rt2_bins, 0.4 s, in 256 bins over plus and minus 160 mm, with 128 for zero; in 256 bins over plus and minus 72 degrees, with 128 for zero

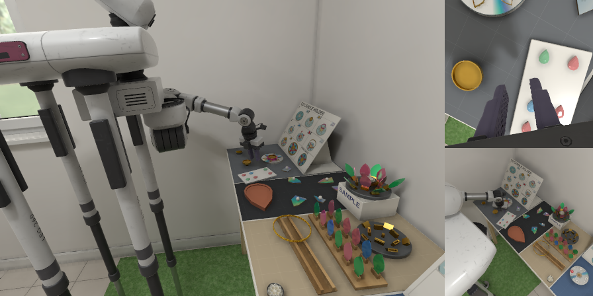R 608 247 77, 20 13 -97, 56 -83 0, 27. Base. Camera 299 -702 546, 14 91 -38, 98 -19 -9

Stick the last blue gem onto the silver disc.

0 110 108 111 119 144 91 192 128 128 128
